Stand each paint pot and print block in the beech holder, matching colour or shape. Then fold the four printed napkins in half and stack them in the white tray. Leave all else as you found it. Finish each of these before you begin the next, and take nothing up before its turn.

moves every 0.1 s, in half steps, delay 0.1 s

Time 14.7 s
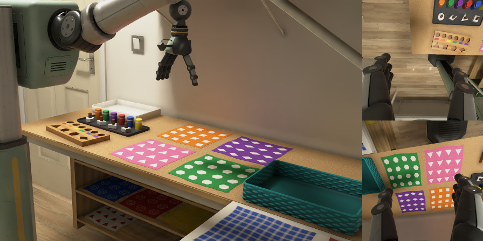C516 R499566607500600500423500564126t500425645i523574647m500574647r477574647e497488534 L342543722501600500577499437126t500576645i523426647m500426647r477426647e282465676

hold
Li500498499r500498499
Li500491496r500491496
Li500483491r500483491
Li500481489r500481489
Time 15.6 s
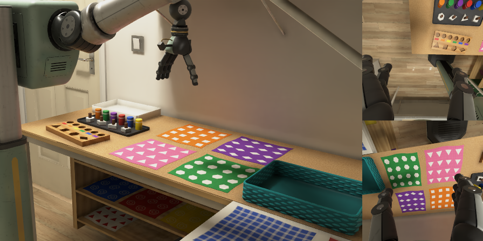C516 R499566607500600500423500564126t500425645i523574647m500574647r477574647e497488534 L342542722501600500577500437126t500576645i523399630m500426647r477399630e282465675

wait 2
L496500501500496498500
L493504505499492494500
L490508512499486492500
L486512516498480488500
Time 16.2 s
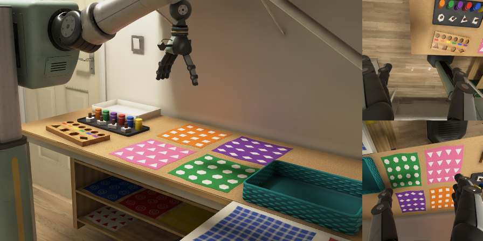C516 R499566607500600500423500564126t500425645i523574647m500574647r477574647e497488534 L342543723502600500579498439126t500576645i523397629m500426647r477397629e281466676

L486516518496474486500
L485522522493470483500
L486530526493466481500
L488538528491462481500
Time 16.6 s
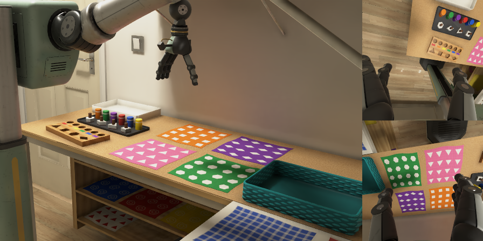C516 R499566607500600500423500564126t500425645i523574647m500574647r477574647e497488534 L339547727513599498588487455126t500576645i523397629m500426647r477397629e274474678

L492548527487460482500e467570523
L500556528483458480500e470582531
L508566527479458481500e475590536
L518574526477460483500e486594542
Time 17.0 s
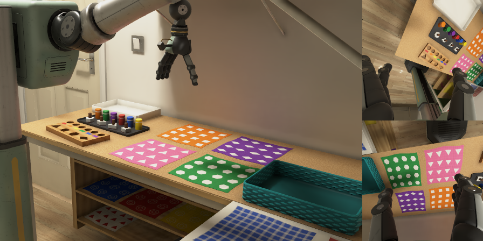C516 R499566607500600500423500564126t500425645i523574647m500574647r477574647e497488534 L338557734529595494594470486126t500576645i523397629m500426647r477397629e266490682

L531580522474460486500e497594547
L547582515472462490500e512590553
L560586511471466492500e525594559
L572586506471470498500e535588564
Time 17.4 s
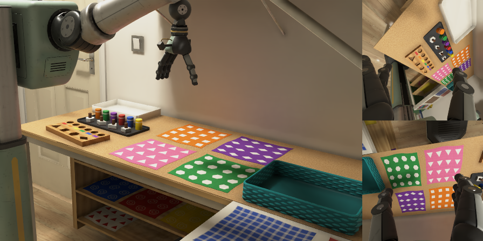C516 R499565607500600500423500564126t500425645i523574647m500574647r477574647e497488534 L345575739543589486589461522126t500576645i523397629m500426647r477397629e265510692

L581582500472472504500
L586578496473476508500e560566564
L590574491477480511500e572556564
L590564491482482517500e582538565
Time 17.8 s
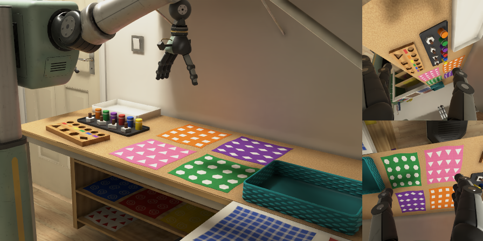C516 R499566607500600500423500564126t500425645i523574647m500574647r477574647e497488534 L362594740546586476582470548126t500576645i523397629m500426647r477397629e276528706

L585558490487484522500e589524560
L580548493493486523500e591508554
L570542494497486525500e589498546
L561534501504486528500e595490543
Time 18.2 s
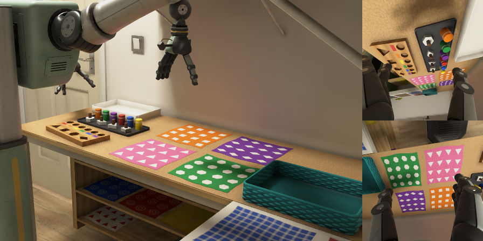C516 R499566607500600500423500564126t500425645i523574647m500574647r477574647e496488534 L381608739536589471579488561126t500576645i523397629m500426647r477397629e294533719

L550526507508488527500e590484534
L542518514512488525500e585474528
L533512519516488524500e580468523
L526502525517490522500e573464516
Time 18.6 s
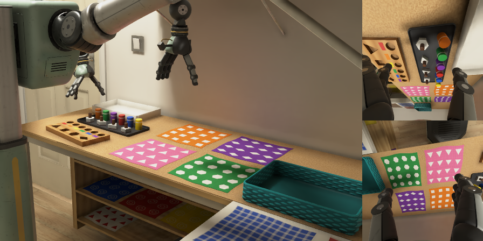C516 R499566607500600500423500564126t500425645i523574647m500574647r477574647e496488534 L393615741520595477573501568126t500576645i523397629m500426647r477397629e314530727

L520498525517490518500e560468511
L514494526518490516500e555472504
L510492527516492514500e547472503
L507490523514494510500e540474500
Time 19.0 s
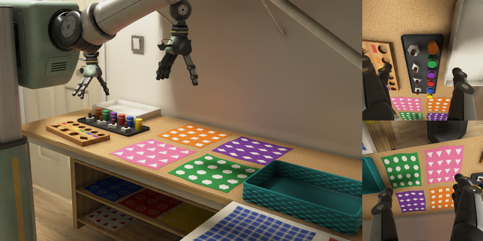C516 R499566607500600500423500564126t500425645i523574647m500574647r477574647e496488533 L397615747506599491567502574126t500576645i523397629m500426647r477397629e327522729

L505492518511494506500e530482500
L500494512509496505500e518488499
Le514494500
L498498498
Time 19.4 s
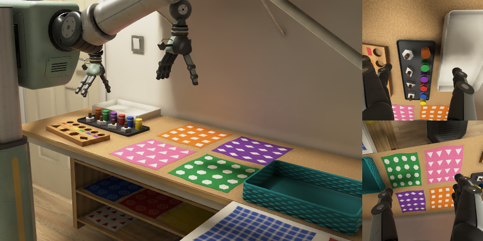C516 R499566607500600500423500564126t500425645i523574647m500574647r477574647e496488533 L399613752500600500564500577126t500576645i523397629m500426647r477397629e333518729

L500498498500500500500
L498500498
hold
hold
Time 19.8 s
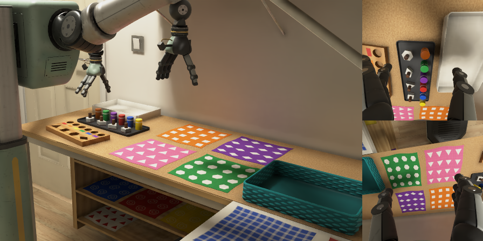C516 R499566607500600500423500564126t500425645i523574647m500574647r477574647e497488533 L399613752500600500564500577126t500576645i523397629m500426647r477397629e333518729

hold
L497496496
hold
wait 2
L498502498t500497500m500503500
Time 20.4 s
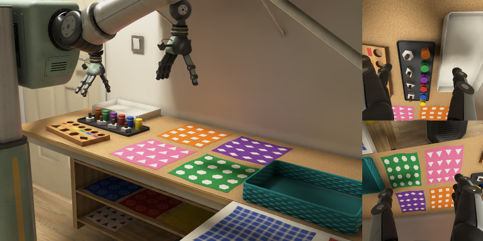C516 R499566607500600500423500564126t500425645i523574647m500574647r477574647e497488533 L399613752500600500564500577126t500576645i523397629m500426647r477397629e333517729

L498506500t500493500m500507500e504496499
L498512500t500491500m500509500e508492499
L500512500t500490500m500510500e514500500
L500514500t500491500m500510500e508502501
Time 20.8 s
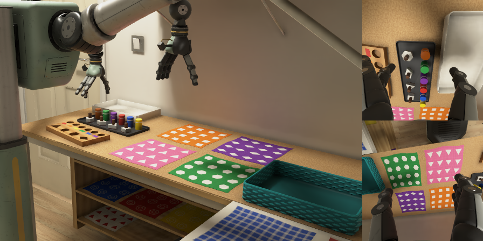C516 R499566607500600500423500564126t500425645i523574647m500574647r477574647e496488533 L399615752500600500564500577115t500568645i523397629m500435647r477397629e334517729

L498516500t500492500m500511500
L498514500t500494500m500511500
L498514500t500494500m500511500
L500514502t500494499m500511500
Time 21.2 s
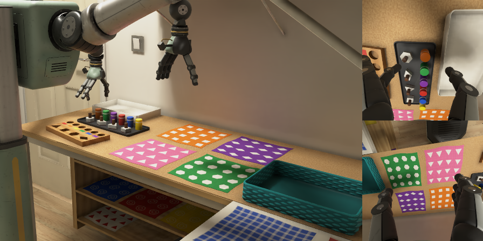C516 R499566607500600500423500564126t500425645i523574647m500574647r477574647e496488533 L399619752500600500564500577093t500559646i523397629m500448647r477397629e335518729

L500514502t500493499m500511500
L500514500t500492499m500511500
L498514500t500491500m500510500
L498514500t500491500m500505500
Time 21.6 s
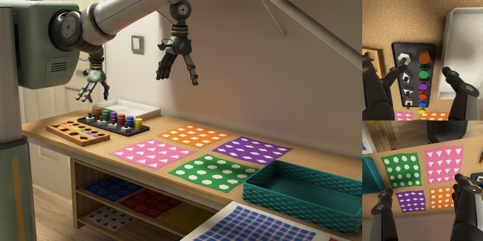C516 R499566607500600500423500564126t500425645i523574647m500574647r477574647e496488533 L399622753500600500564500577072t500551645i523397629m500461647r477397629e336519730

L500514500t500491500m500504500
L500514500t500491500
L500514500t500491500
L500514500t500496500
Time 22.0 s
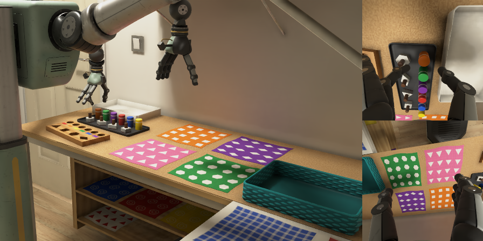C516 R499566607500600500423500564126t500425645i523574647m500574647r477574647e496488533 L399626753500600500564500577058t500541645i523397629m500466647r477397629e337521730

L500514500t500495500
L498514500m500507499
L498514500t500499500m500500499
L500514500t500499500m500499500
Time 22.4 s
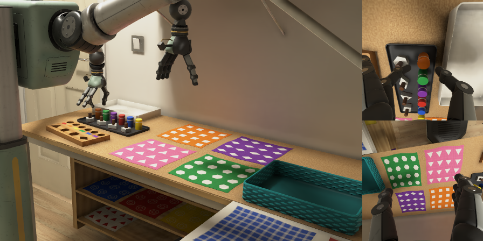C516 R499566607500600500423500564126t500425645i523574647m500574647r477574647e496488533 L399629754500600500564500577050t500536645i523397629m500469646r477397629e338523730

L500514500
L498514500
L498514500
L500514498
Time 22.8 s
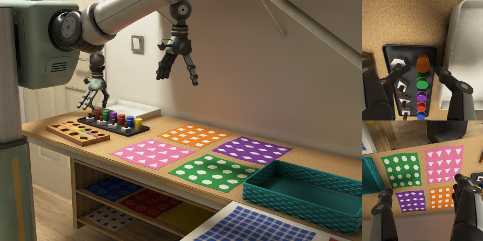C516 R499566607500600500423500564126t500425645i523574647m500574647r477574647e496488533 L399633754500600500564500577052t500536645i523397629m500467647r477397629e339525730

L500514498
L500512498
L498510498
L498508498
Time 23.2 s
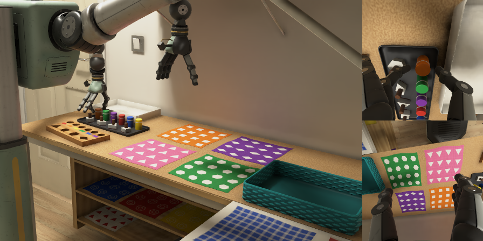C516 R499566607500600500423500564126t500425645i523574647m500574647r477574647e496488533 L400636754500600500564500577052t500536645i523397629m500467647r477397629e340527730

L498506498
hold
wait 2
Lt500496500m500504500
L498498500t500495500m500505500
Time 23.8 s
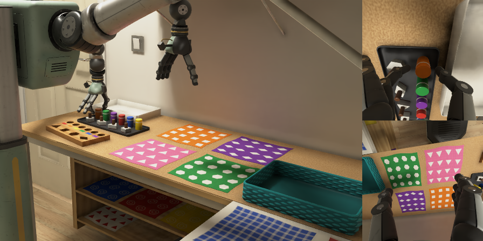C516 R499566607500600500423500564126t500425645i523574647m500574647r477574647e496488533 L399637754500600500564500577051t500536645i523397629m500467647r477397629e340528730

Lt500495500m500505500
Lt500494500m500505500
Lt500494500m500505500
Lt500494500m500505500
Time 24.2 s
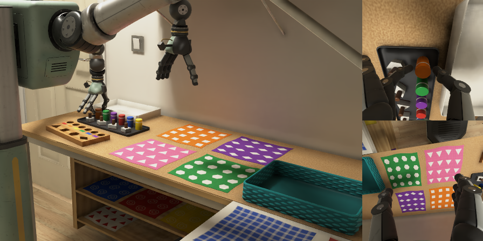C516 R499566607500600500423500564126t500425645i523574647m500574647r477574647e496488533 L399637754500600500564500577040t500530645i523397629m500473647r477397629e340528730

Lt500494500m500505500
Lt500494500m500505500
Lt500494500m500505500
Lt500498499m500503499
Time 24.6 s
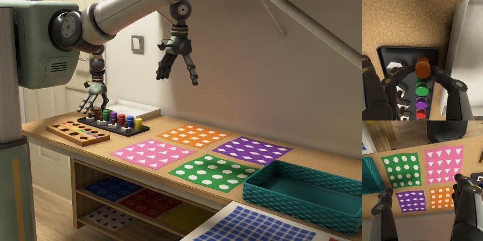C516 R499566607500600500423500564126t500425645i523574647m500574647r477574647e496488533 L399637754500600500564500577029t500524646i523397629m500477647r477397629e340528730

Lt500495498i500501501m500508497r500501501
Lt500492497i500505504m500513495r500505504
Lt500491497i500508506m500514495r500508506
L498498500t500491497
Li500506505m500513496r500506505
